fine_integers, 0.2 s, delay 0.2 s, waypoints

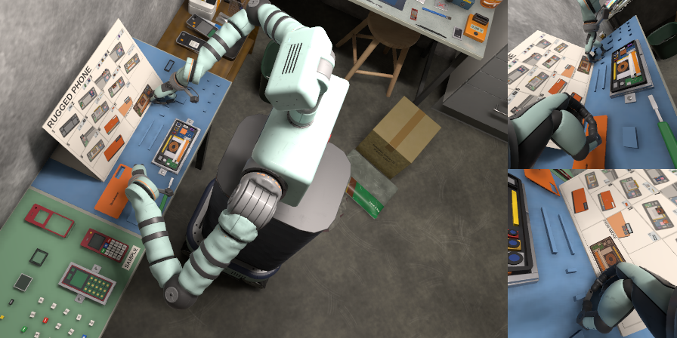R 457 -114 799, 0 0 -100, 84 54 0, 10, tips 14 22 91, 14 54 92, 6 37 59. L 374 198 863, 0 0 -100, -64 77 0, 0, tips 14 -35 88, 16 -43 90, 5 -37 53. Base. Camera 80 625 2297, -1 -40 -92, -91 -38 17
45684,-11426,79950,-15101,-27548,-77,1042,1448,2249,9080,1446,5449,9197,565,3654,5875,37425,19773,86293,-10737,29492,-30,0,1372,-3537,8802,1622,-4282,8974,535,-3700,5321,0,0,0

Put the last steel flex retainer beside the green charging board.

45849,-11614,80904,-15251,-27522,29,0,1435,2698,8894,1474,5003,9004,565,3654,5575,37431,19825,86227,-10739,29495,-45,0,1366,-3215,8798,1718,-4477,9072,537,-3801,5070,-2,39,4
